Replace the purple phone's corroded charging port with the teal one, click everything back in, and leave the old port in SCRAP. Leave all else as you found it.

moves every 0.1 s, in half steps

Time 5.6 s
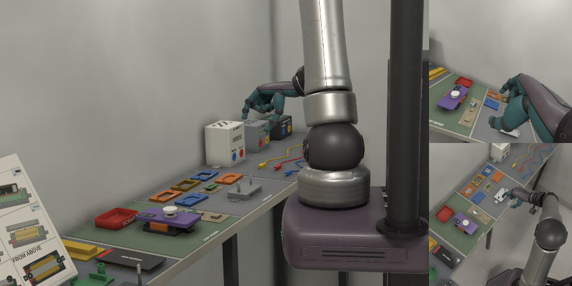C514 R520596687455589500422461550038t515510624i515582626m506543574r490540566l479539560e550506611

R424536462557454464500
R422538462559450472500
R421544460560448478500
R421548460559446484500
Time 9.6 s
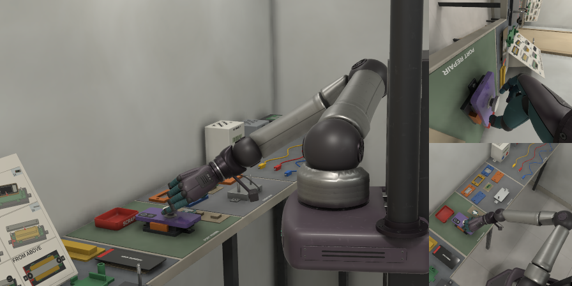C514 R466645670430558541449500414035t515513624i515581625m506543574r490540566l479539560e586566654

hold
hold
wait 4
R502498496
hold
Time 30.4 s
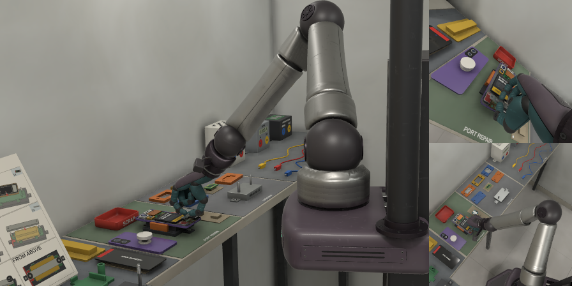C514 R475649665498600501414497551000t518536606i519557608m507545562r490542556l478541551e557531644

R500482498
hold
hold
hold
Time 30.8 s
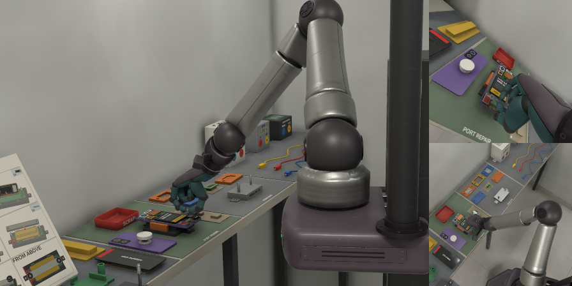C514 R475648665498600501414497551000t518536606i519557608m507545562r490542556l478541551e556528642

R502498500
hold
R502496500
R507482505t501509494i502490494r500501500l500501500
R514470515t501508495i502491495
R532468539t500507496i501492496
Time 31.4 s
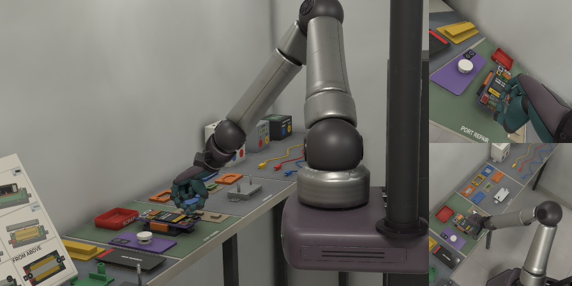C514 R476646666498600501414497550000t518535606i519557608m507545562r490542556l478542551e556526640

R551478563i501493496
R567488583t500507496
R574498591
R569522585t501506496
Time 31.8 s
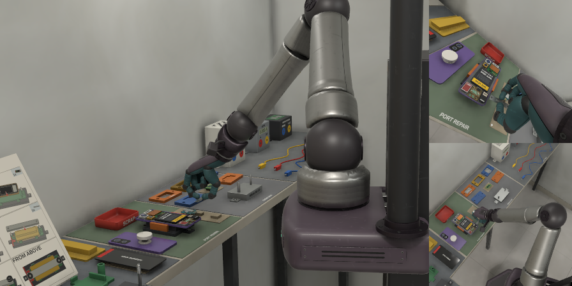C514 R483643676498600502414497550001t517535606i519557608m507545562r490543556l478542551e559524637

R558548570i501494497
R539566546t501506497
R520570522
R507560507
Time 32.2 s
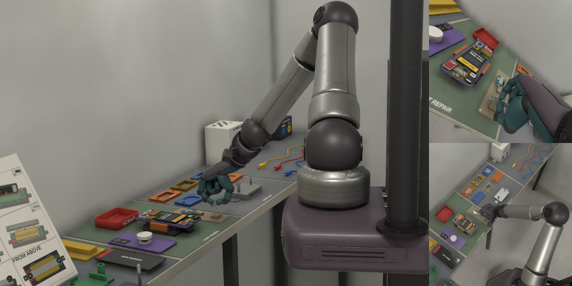C514 R492650687498600501414497551001t518535606i519557608m507545562r490543556l478542551e565533644

R502544500
hold
R500510498
hold
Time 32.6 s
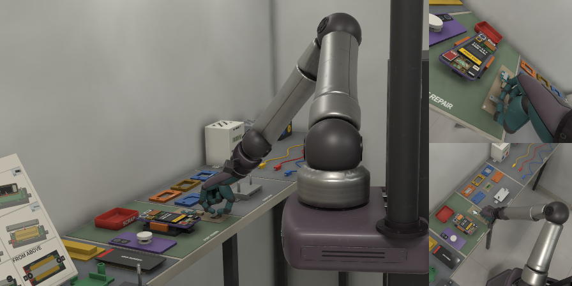C514 R493658687498600501414497551001t517535606i519557608m507545562r490543556l478542551e568538648

hold
hold
Rt501505498i501496498
Rt500502499i500499499
Rt500499500i500501500
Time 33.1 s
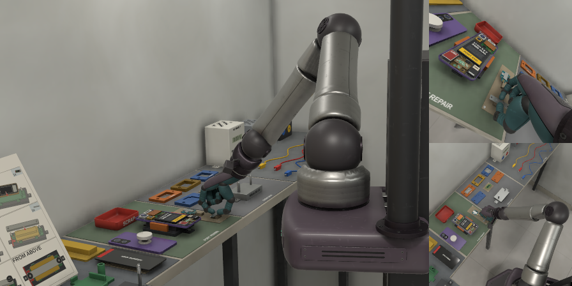C514 R493658687498600501414497551001t518535606i519557608m507545562r490543556l478542551e568538648

Rt500496500i500503500
Rt500494500i499505500
Ri499507500m500499505r500499502l501498503
Rm500499506r500498506l500499503
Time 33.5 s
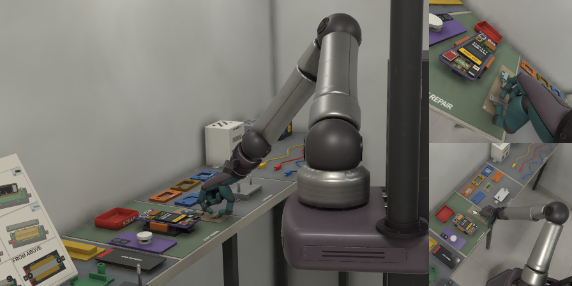C514 R493658687498600501414497551008t518530606i518562608m507545563r490542557l478542552e568538648

Rm500500506r500499504l500499504
R500496498m500500506r500499503l500499502
R500474498m500500505r500500502l501498504
R500452496500496500500m500499504
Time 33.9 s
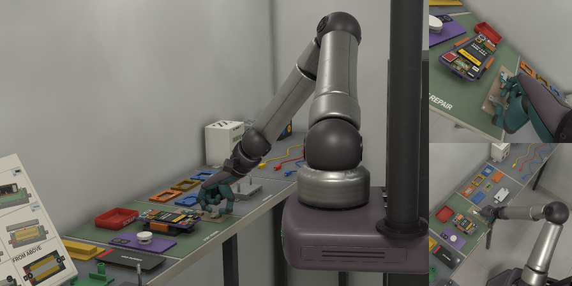C514 R493656687498600501414497551010t518529606i518565608m507544572r490541562l478539557e567537647

R493438491500482500500r500500502l501499503e472442463
R486438483500462500500m500500501r500500502e468450465
R480456478500442502500r500500502l500500502e472472483
R473474475500428502500r500500502e476498501
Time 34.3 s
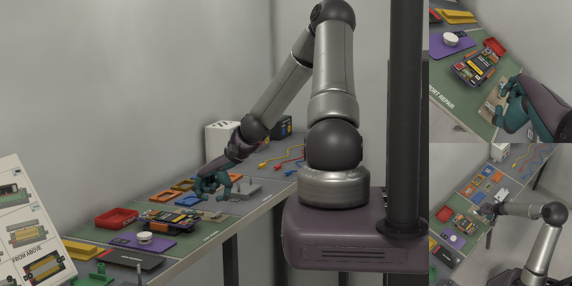C514 R490647685497600501405497530010t518529606i518565608m507543574r490541565l478539559e563530642

R471490471498422502500
R469496471498418502500
R471498469498418502500
R471500469500416502500
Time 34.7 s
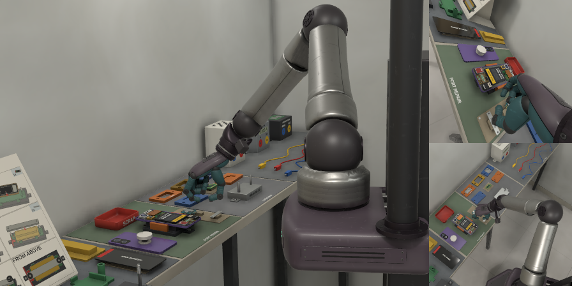C514 R485646680496600499401496485010t518529606i518565608m507544574r490541565l478539560e559533645

R471500469500416502500
R469500469498416502500
R469498469498418502500
R469498469498420502500
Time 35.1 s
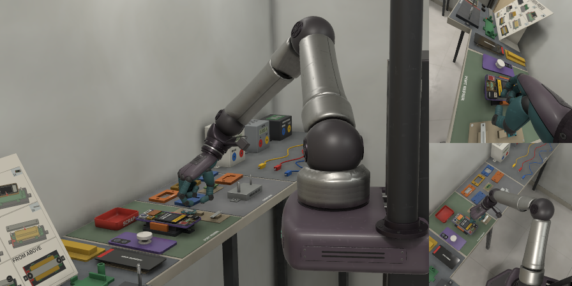C514 R480647676496600497416495446010t518529606i518565608m507544574r490541565l478539560e553539650

R471500471500424502500
R475504474500432500500
R482516480500450500500
R489526487500466500500
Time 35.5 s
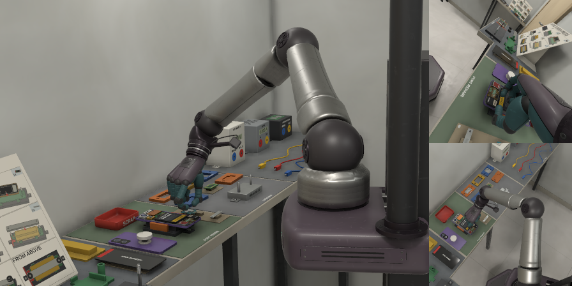C514 R476647672497600495443494418010t518529606i518565608m507544574r490541565l478539560e544546654

R495524490
hold
R500504496
hold
hold
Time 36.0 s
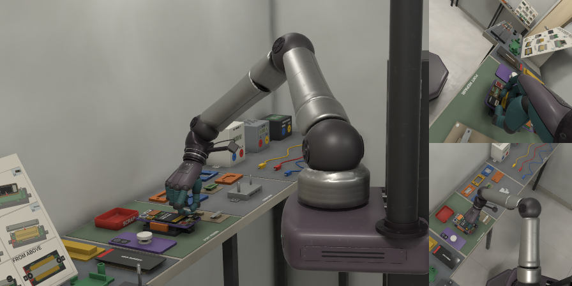C514 R475651671497600495449494414010t518529606i518565608m507544574r490541565l478539560e542549655

R502506498
R502514498
R502516498
R502514498
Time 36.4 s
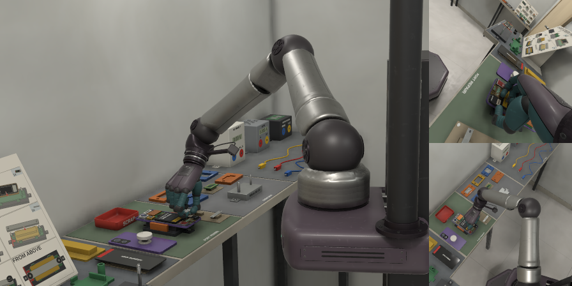C514 R475653671497600495449494414010t518529606i518565608m507544574r490541565l478539560e542550655

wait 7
R502500496t500499501
Ri499500500
hold
hold
R502500498t500505500i500495500
Ri501495500
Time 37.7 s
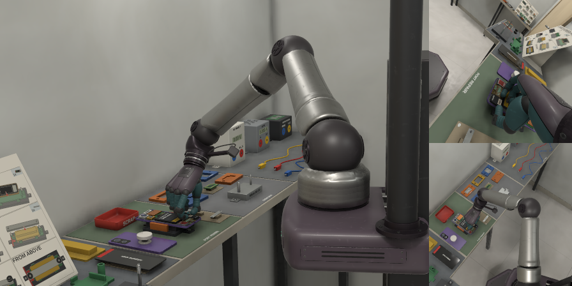C514 R475653671497600495449494414009t517530606i518564608m507544574r490541565l478539560e542550656

Ri501495500
Rt500499500i501495500
Rt500500499i500498499
Rt501506497i501494497m500500498r500500499l501501498
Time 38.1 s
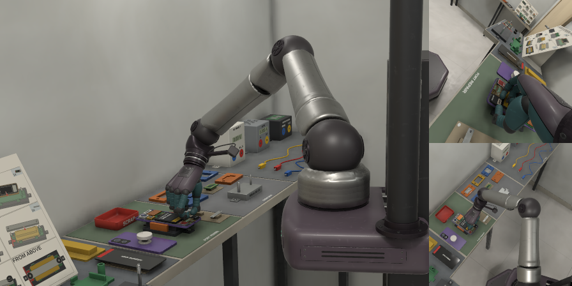C514 R475653671497600495449494414007t518530607i518560608m507544574r490541565l478539560e542550656

Rt500504498i500497498m500500497r500500497
Rt500505498i501496498l501500497
R502502496i501495498m500500498l500500498
Rt500505498m500500498r500500498l500500498
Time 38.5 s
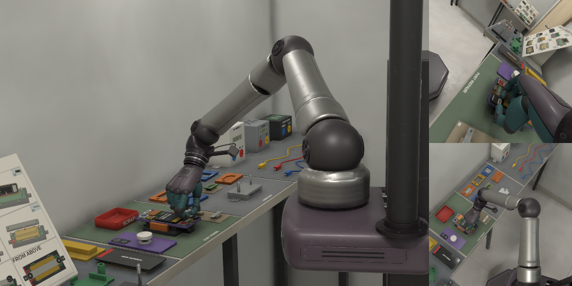C514 R475653671497600495449494414006t518532606i518560608m507544570r490541562l479539557e542550656

R502504496i501493497
Rt500506497m500500498l500501499
hold
Rt501507497i502491496r500501499l500501499
R502502496t501508496m500500499r500501498
R502498496
R502496496t501509496i502490495m500500498l501500499
R502492496t500510495i501489494r500500499l501500499
R502490496
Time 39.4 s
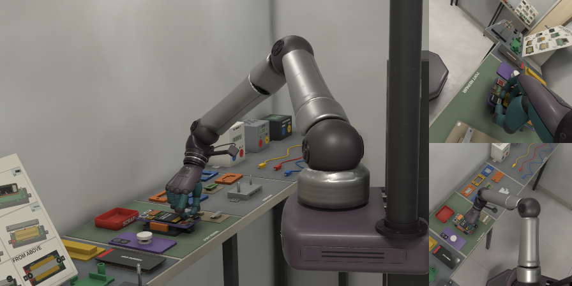C514 R475653671497600495449494414005t518531607i519560608m507544567r490541560l479541554e542550656

R502488496t501512494i502487493m500501499r500501499l500500499
R502486496t502513493m500501499r500501499l500500499
R502486496t501514492i503486492m500501499r500501498
R502490498t501515492m500500499l500501498
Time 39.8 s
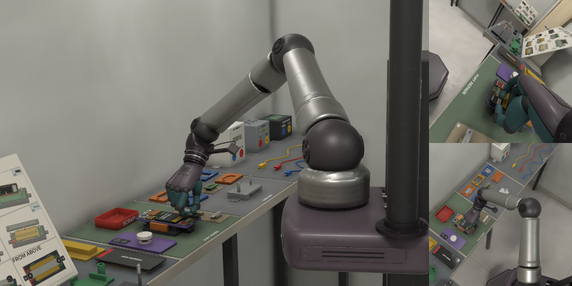C514 R475652671497600495449494414006t518531607i518560608m507545565r490542559l479541553e542549655

R500488500t500511494i502490494m500500498r499501498
R500486500t500508496i500491496m500500498
R502482498l500500499
R502484498i501491495r500500499
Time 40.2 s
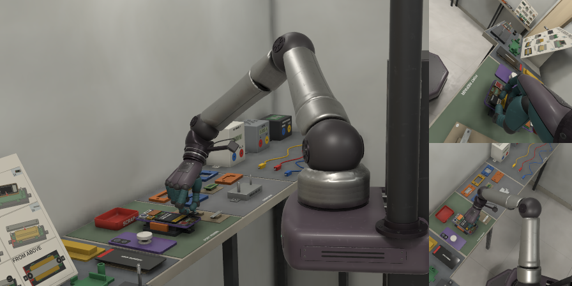C514 R475650671497600495449494414006t518531607i518560609m507545563r489543556l478542551e542548655

hold
R502494498
hold
hold
hold
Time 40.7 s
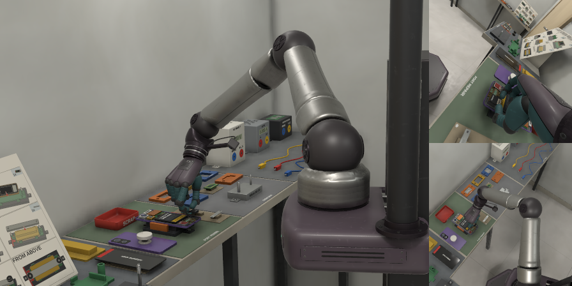C514 R475649671497600495449494414006t518531607i518560609m507545563r490543556l478542551e543547654

R515484492t500507496i501493496
R533476488502500500500
R562488479504500498500t500506497i501494497
R580516474506498497500t500505497
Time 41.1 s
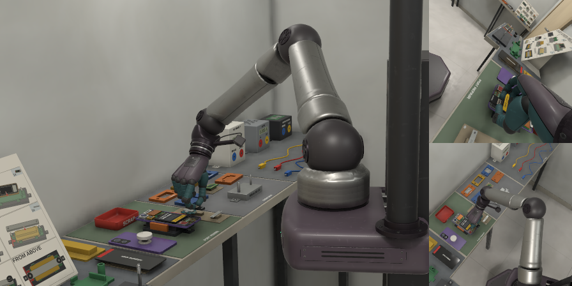C514 R481647669498600496449495414006t518531607i518560609m507545563r490543556l478542551e546544653

R568550479i501495497m500500501r500500501l501500501
R543570485
R519568492t500504497m500500502r500499502
R508552495t500504498l500499501
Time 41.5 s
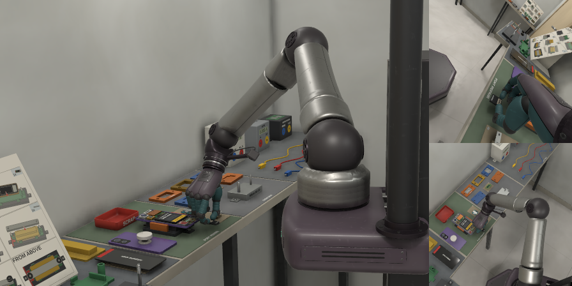C514 R488657667498600497450497413006t518532607i518560609m507545565r490542557l478542552e550546654

R502530498
R502514498m500500501r500500501l500499501
hold
hold
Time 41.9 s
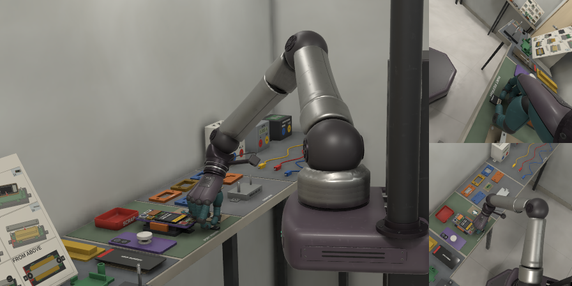C514 R488659667498600498450497413006t518531607i518560608m507545566r490542558l478540553e550548655

R500502498500500498500t500505497i501494497l501501500
Rt500506497m500500499r500501499l501501499
Rt500507496i501493496m500500498
Rt500503498i501496498m500500499
Rt501500500i500499500m500500501r500499501l500499501
Rt500498500i500502500
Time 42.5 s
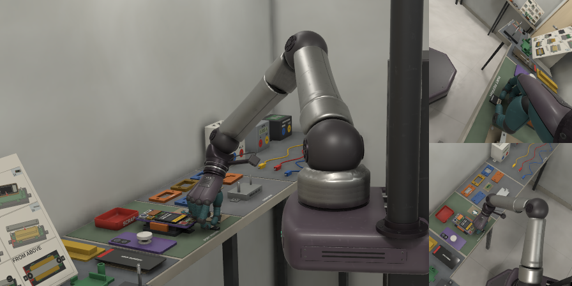C514 R488659667498600497450497413006t518531607i518560609m507545565r490542558l479541552e550548655

Rt500496501i500504500
Rt499497500
Rt500499500
hold
Rr500501500
hold
R500498498
R500494498
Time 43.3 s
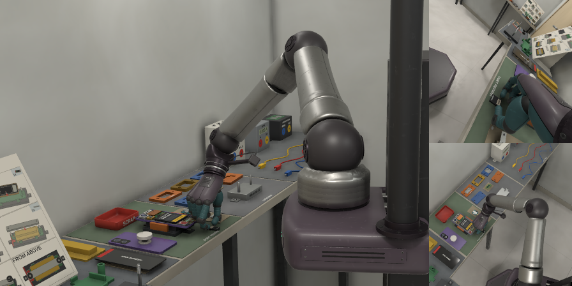C514 R488659667498600497450497413011t518529607i518564609m507545566r490542558l478540553e550548655

R500488498
R500486498
Ri499501500m500499502r500500502l500500502
Rt500501499m500499505r500500503l501499502
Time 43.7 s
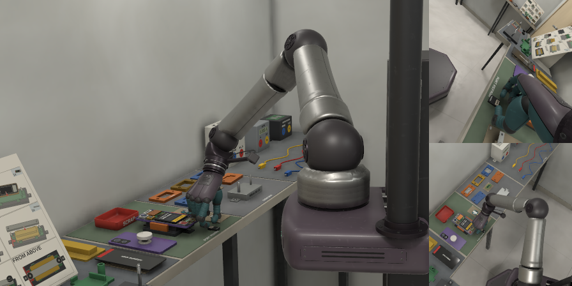C514 R488658667498600497450497413011t518529607i518564609m507545566r490542558l478540553e549547654

Ri500500499m500500506r500501504l501498503
Rm500500505r500500503l501498503
Rm500500503
R502494498m499500502r500498504l500501503
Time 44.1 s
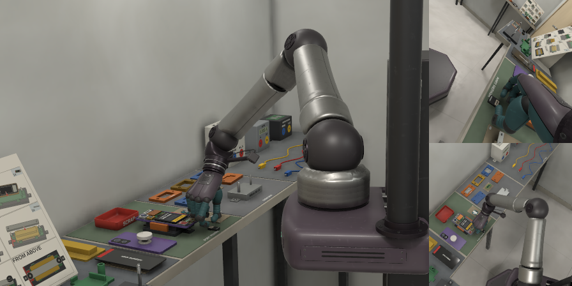C514 R488657667499600497450497413010t518529607i518564608m507544573r490542563l479538557e549547654

R502474498t500503499i500497499r500498502l500501502
R500454496500504500500t500501500i499500500m500500501r500499503l500501502
R496444496500522502500t500502499i500498499r500500501
R492448497500542502500t500499500i500500501r500500501
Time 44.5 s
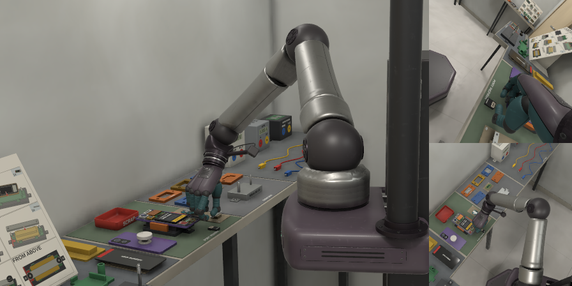C514 R488652667498600497447497415007t518531606i518563607m506544574r490540566l479539559e551543652

R488464497500560502500t500501499i500498499r500500499
R484480498500572502500t500504499i501496499m500500497r500500497l500500498
R482492498498578504500t500500501i500499500m500500501r500499500l501500500
R482498498498582504500t500499501i500501501m500500501r500500501l500500501
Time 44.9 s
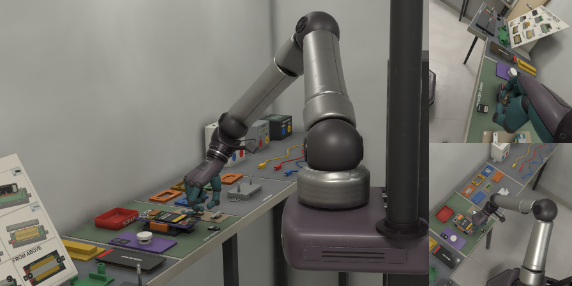C514 R485648667496600498420496440004t518533605i518560607m507544572r490540564l479539559e556536648

R484498498498582504500l500500501
R484498498500582504500
R482498498500582504500
R484500498500582504500
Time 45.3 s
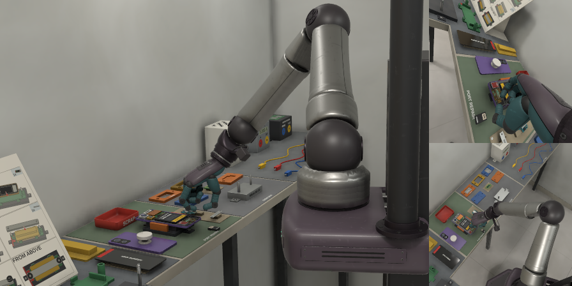C514 R482648667494600500402494482007t518531606i518562608m507544574r490540566l479539560e561532644

R482500498500582504500
R484500498500582502500
R486500497500576502500
R488502497500568502500e536538520
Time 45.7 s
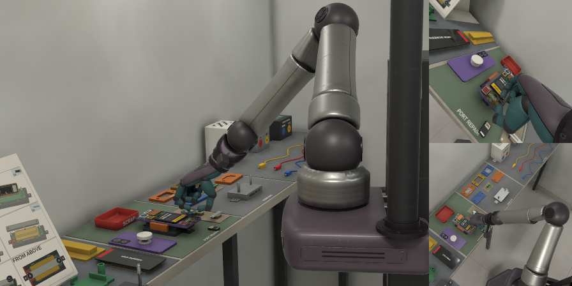C514 R479648667493600502403492522007t518531606i518562608m507544574r490540566l479539560e566533644

R492512497500552502500
R494520499500534502500
R496518498500520502500
hold
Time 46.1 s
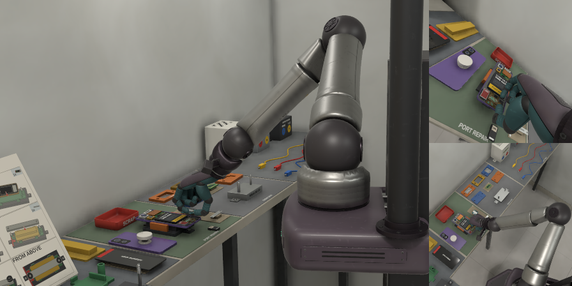C514 R477650667492600504414491549007t518531606i518562608m507544574r490540566l479539560e571541648

hold
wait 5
R500498500
hold
hold
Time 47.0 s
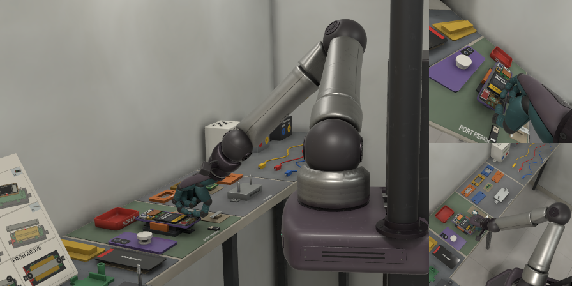C514 R477651667492600504414491551007t518531606i518562608m507544574r490540566l479539560e571542649

R500508500502498498500
R500516500
R500520500
R502516500
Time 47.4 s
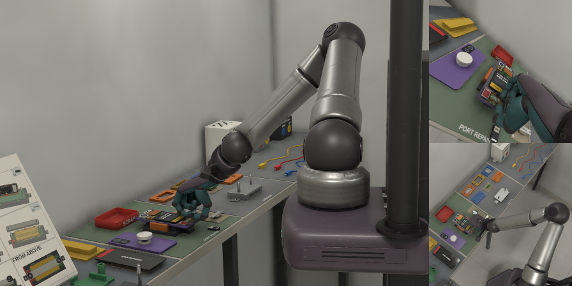C514 R477653668493600505414491550007t518531606i518562608m507544574r490540566l479539560e570543650

R502510498
hold
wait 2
Rt499504501i500495500
hold
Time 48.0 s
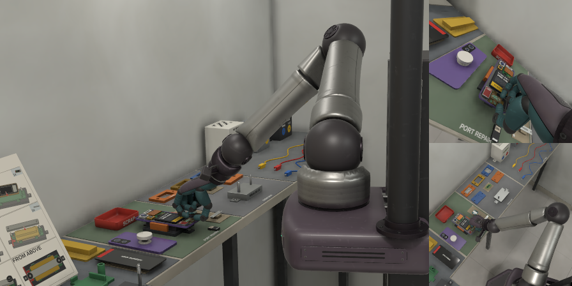C514 R477654668493600505414491550005t518532606i518562608m507544574r490540566l479539560e571544651

Rt500504501
Ri500501500
Rt500497500i500499500
R502504498t501503497i501494497m500500499r500500499l500500499
Rt502509495i503487494m500500497r500500497l501500497
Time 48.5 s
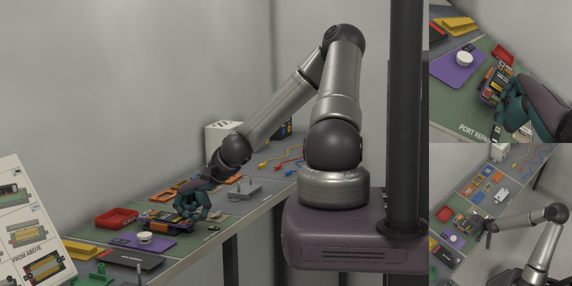C514 R477654668493600505414491550001t517535605i518559607m507544574r490540565l478539559e571545651

Rt502514492i503484491
R502504496m500500497r500500497
R501508494t501515491i501484490m500500497r500500497l501500497
Rm500500497
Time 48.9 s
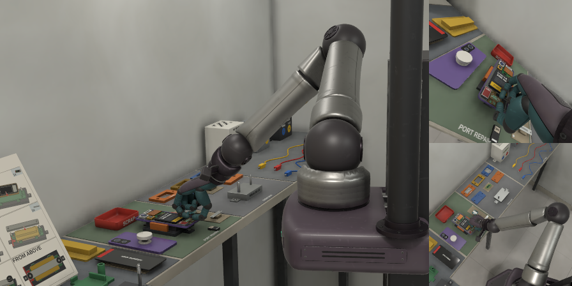C514 R477654668493600505414491550001t518536605i519559608m507544570r490540561l479539556e571545651

R502508496m500500497r500500497
Rt502515492m500500497r500500497l500500498
hold
R502506498m500500497r500501498l500501498
R502500498
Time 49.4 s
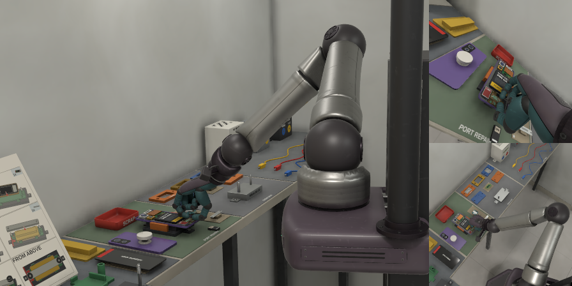C514 R477654668492600505414491550001t518536605i519559608m507544566r491540558l479540553e571545651

R502496498
R502492496m500501498r499501499l500501499
R502490498
R502488498
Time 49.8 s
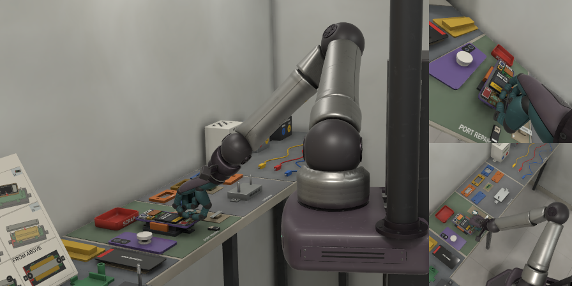C514 R477653668493600505414492550001t517536606i519559608m507545563r490541557l479541552e570544650

R502484498r500501499l500501499
R502482496
R502486498t502514491i503485490r500501499
R500484498i503485491r500501499
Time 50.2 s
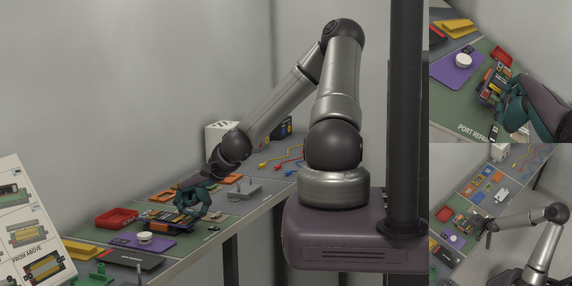C514 R477651668493600505414491550001t518536606i518559608m507545563r490542556l478542551e570541649

R500484498t501513492i503486491
hold
Rt500509494i502490494
Rt500505497i501493497
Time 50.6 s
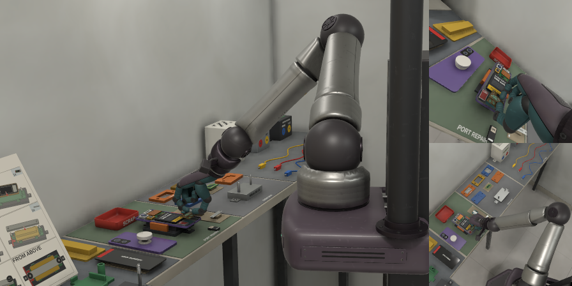C514 R477649668493600505414491550001t518535606i518559608m507545563r490543556l478542551e569539648

hold
hold
R492484503502494500500t500505497i501495497
R481472506506486501500t500504497
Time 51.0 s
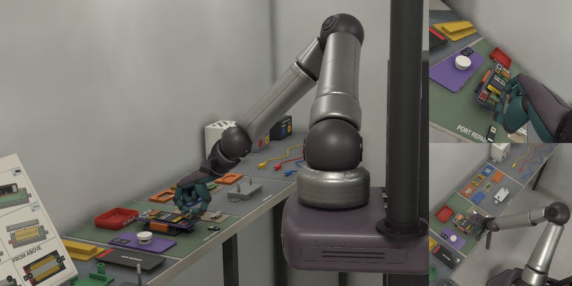C514 R477649668493600505414491550002t518535606i518558608m507545563r490543556l478542551e569538647

R459472512512472503500i501496497
R439482516517458504500t500504498
R426490522521448506500t500504498i501497498
R418494525525444505500r500500501l500500501
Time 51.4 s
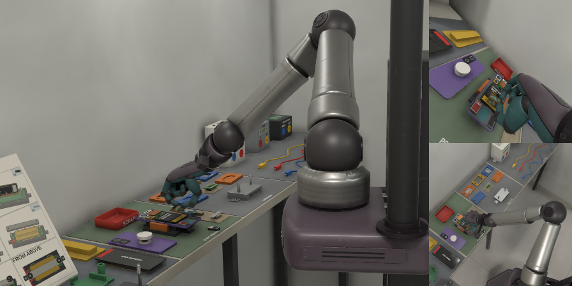C514 R468645671489599511406486530002t518534606i519558608m507545563r490543556l478542551e563537647

R416496527525442505500t500505498i501496498
R414496527525442505500t500506497i500495497
R416498527525442505500r499500499
R416496527525440507500t500507497i501494497l500500499e444540526
